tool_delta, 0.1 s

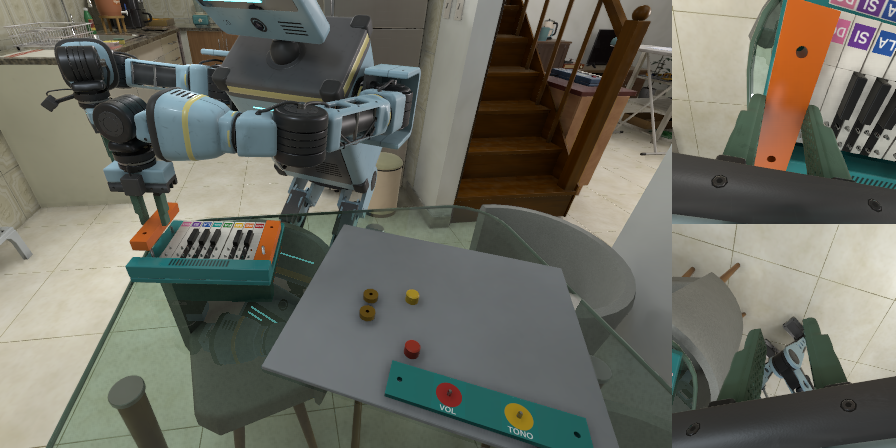R -547 343 816, 0 100 1, -61 0 79, 32. L -368 396 607, -1 100 0, 100 1 0, 31. Base. Camera 479, 1 55 83, 100 -2 0

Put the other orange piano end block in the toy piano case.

L500501506500500500490 B500500500
